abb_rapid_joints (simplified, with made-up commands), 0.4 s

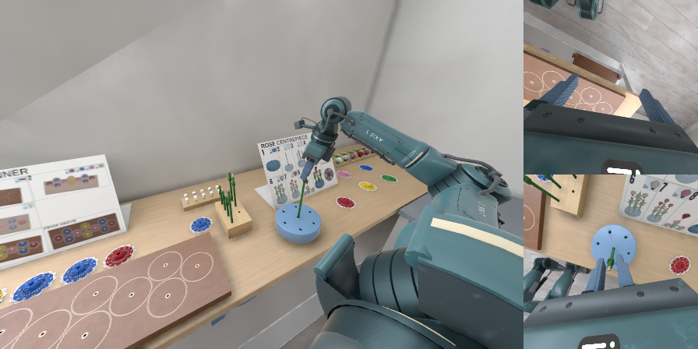R joints 124 98 -101 106 -86 98 -6, 360 -499 244, 25 7 -97, 27 -96 0, 20. L joints 129 78 -112 124 -75 99 -134, 338 331 235, 0 0 -100, 0 100 0, 110. Torso joints 370. Base. Head -43 30. Camera 96 -61 523, 64 -59 -50, -68 -73 0
T_ROB_R: MoveAbsJ [123.9,97.9,-101.2,106.4,-86.4,97.9,-6.0], v10, fine, tool0;
T_ROB_R: g_MoveTo 20.3;
T_ROB_L: MoveAbsJ [128.6,78.3,-111.6,124.2,-74.6,99.2,-134.3], v10, fine, tool0;
T_ROB_L: g_MoveTo 110.0;
Set_torso [369.9];
Set_base [0.0,0.0,0.0];
Set_head [-42.8,29.8];

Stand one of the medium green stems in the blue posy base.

T_ROB_R: MoveAbsJ [123.7,91.5,-98.9,103.2,-83.8,99.3,-4.2], v150, fine, tool0;
T_ROB_R: g_MoveTo 28.4;
Set_head [-42.7,29.8];
